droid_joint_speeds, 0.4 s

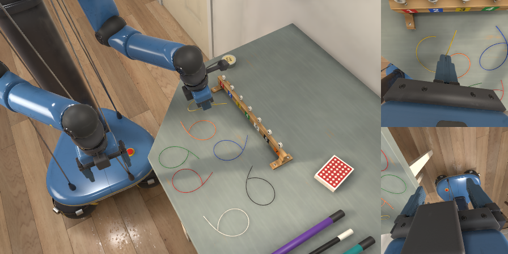R joints -36 31 68 0 -99 36, 514 99 887, 0 0 -100, 0 -100 0, 94. L joints 26 6 100 -12 -103 -126, 422 434 867, -4 20 -98, 99 -12 -7, 0. Torso joints 725. Camera 1013 194 1676, -55 17 -82, 40 91 -8

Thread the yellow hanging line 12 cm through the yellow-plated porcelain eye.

[0.00, -0.01, 0.02, 0.00, -0.01, 0.00, 0.00, -0.13, 0.14, -0.24, -0.32, 0.15, 0.88, 1.00, 0.000]
